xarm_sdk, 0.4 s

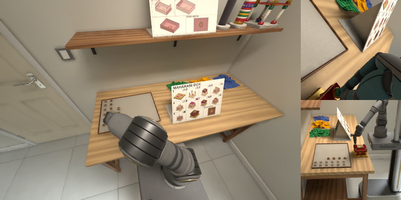R 339 164 104, 0 0 -100, 18 -98 0, 0, tips 9 32 105, 15 37 104, 6 36 57. Base. Camera 16 142 714, 65 -15 -75, -23 -97 0
arm.set_servo_cartesian([339.2, 164.5, 103.8, 179.9, 0.2, 10.4])
arm.set_gripper_position(0)
arm.move_thumb(9.4, 32.0, 104.5)
arm.move_index(15.0, 37.3, 103.5)
arm.move_middle(5.5, 36.4, 56.7)
base.move(0.0, 0.0, 0.0)

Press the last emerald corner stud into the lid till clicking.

arm.set_servo_cartesian([282.1, 163.9, 117.7, 179.9, 0.2, 10.4])
arm.set_gripper_position(5)
arm.move_thumb(12.5, 36.2, 104.0)
arm.move_index(13.9, 41.6, 105.0)
arm.move_middle(5.5, 36.4, 59.8)
base.move(0.0, 0.1, 0.0)
